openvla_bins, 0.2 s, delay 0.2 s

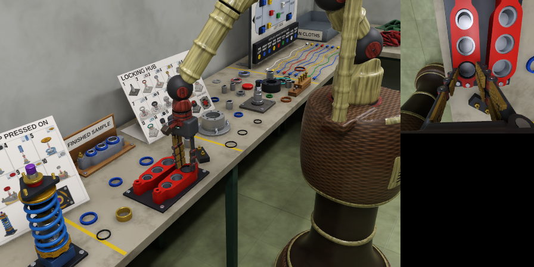R -48 102 1346, 5 88 48, -81 -24 53, 40. Base. Camera 799, -5 -88 -48

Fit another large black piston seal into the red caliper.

129 126 128 128 128 129 117 128 128 128
